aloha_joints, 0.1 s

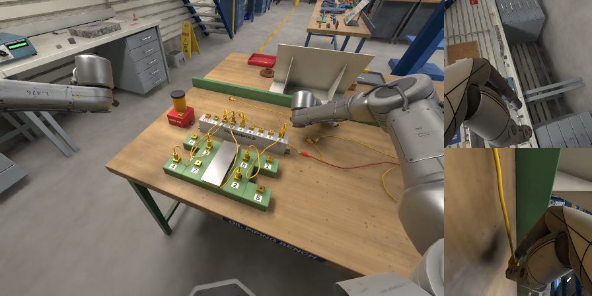R joints 78 55 -116 66 51 -81 63, 698 -624 31, -50 -68 -53, 81 -59 0, 1, tips 16 38 134, 17 62 136, 7 48 68, -11 46 60. L joints 95 62 -106 100 37 -84 47, 761 406 223, 5 86 -51, -100 6 0, 16, tips 15 -28 134, 16 -73 136, 7 -47 80, -11 -43 71. Torso joints 685. Base. Head -9 46. Camera 138 -13 534, 68 -10 -72, -15 -99 0
[1.660, 1.074, -1.857, 1.738, 0.637, -1.470, 0.820, 0.15, 0.015, -0.028, 0.134, 0.016, -0.073, 0.136, 0.007, -0.047, 0.080, -0.011, -0.043, 0.071, 1.355, 0.953, -2.023, 1.152, 0.888, -1.422, 1.100, 0.01, 0.016, 0.038, 0.134, 0.017, 0.062, 0.136, 0.007, 0.048, 0.068, -0.011, 0.046, 0.060, 0.685, 0.000, 0.000, 0.000, -0.151, 0.801]

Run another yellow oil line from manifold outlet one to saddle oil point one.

[1.660, 1.074, -1.857, 1.739, 0.637, -1.471, 0.821, 0.15, 0.015, -0.028, 0.134, 0.016, -0.073, 0.136, 0.007, -0.047, 0.079, -0.011, -0.043, 0.071, 1.399, 1.067, -1.987, 1.303, 0.883, -1.426, 1.113, 0.00, 0.018, 0.059, 0.127, 0.021, 0.040, 0.127, 0.007, 0.049, 0.066, -0.011, 0.047, 0.060, 0.685, 0.000, 0.000, 0.000, -0.152, 0.801]
